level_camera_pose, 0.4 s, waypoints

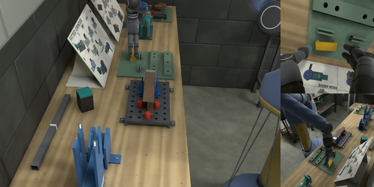R -23 803 1466, 0 100 1, 11 1 -99, 100, tips 0 -62 177, 15 60 178, -15 61 178. Camera 868, 2 61 79, 100 -3 0
R494701616500600501511501401100t500500500i500500500m500500500

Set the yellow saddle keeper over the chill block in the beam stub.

R495706618500600500511500401088t500507500i500493500m500493500
